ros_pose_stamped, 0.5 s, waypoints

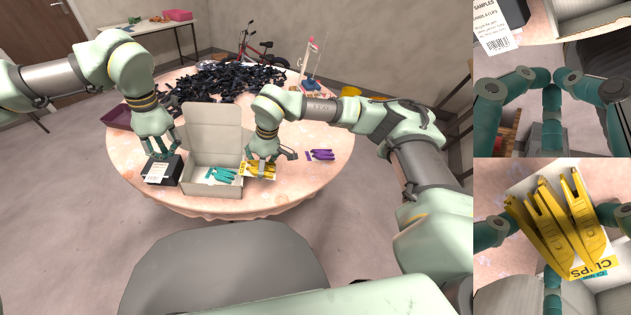R 458 -145 127, 7 -2 -100, -20 98 -4, 66, tips 0 -37 146, 42 23 146, -32 19 146. L 459 140 227, 0 0 -100, 0 -100 0, 4, tips 0 10 147, 8 -5 146, -9 -5 146. Base. Head -8 48. Camera 104 -11 578, 66 -9 -75, -14 -99 0
right_pose: {position: {x: 0.4583, y: -0.1446, z: 0.1267}, orientation: {x: -0.103, y: 0.994, z: -0.015, w: 0.031}}
right_gripper: {position: 0.0660}
right_thumb: {thumb_x: 0.0000, thumb_y: -0.0373, thumb_z: 0.1455}
right_index: {index_x: 0.0424, index_y: 0.0231, index_z: 0.1463}
right_middle: {middle_x: -0.0322, middle_y: 0.0190, middle_z: 0.1458}
left_pose: {position: {x: 0.4590, y: 0.1404, z: 0.2270}, orientation: {x: -1.000, y: 0.000, z: 0.001, w: 0.000}}
left_gripper: {position: 0.0038}
left_thumb: {thumb_x: 0.0000, thumb_y: 0.0098, thumb_z: 0.1466}
left_index: {index_x: 0.0084, index_y: -0.0052, index_z: 0.1462}
left_middle: {middle_x: -0.0087, middle_y: -0.0052, middle_z: 0.1462}
base: {forward: 0.0000, left: 0.0000, turn_left: 0.000}
head: {pan: -0.139, tilt: 0.839}

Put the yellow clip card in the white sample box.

right_pose: {position: {x: 0.5115, y: -0.0141, z: 0.1243}, orientation: {x: -0.162, y: 0.986, z: -0.012, w: 0.033}}
right_gripper: {position: 0.0511}
right_thumb: {thumb_x: 0.0000, thumb_y: -0.0344, thumb_z: 0.1448}
right_index: {index_x: 0.0286, index_y: 0.0161, index_z: 0.1442}
right_middle: {middle_x: -0.0247, middle_y: 0.0212, middle_z: 0.1448}
left_pose: {position: {x: 0.4586, y: 0.1411, z: 0.2271}, orientation: {x: -1.000, y: 0.000, z: 0.001, w: 0.000}}
left_gripper: {position: 0.0037}
left_thumb: {thumb_x: 0.0000, thumb_y: 0.0100, thumb_z: 0.1460}
left_index: {index_x: 0.0085, index_y: -0.0054, index_z: 0.1462}
left_middle: {middle_x: -0.0088, middle_y: -0.0054, middle_z: 0.1462}
base: {forward: 0.0000, left: -0.0002, turn_left: 0.000}
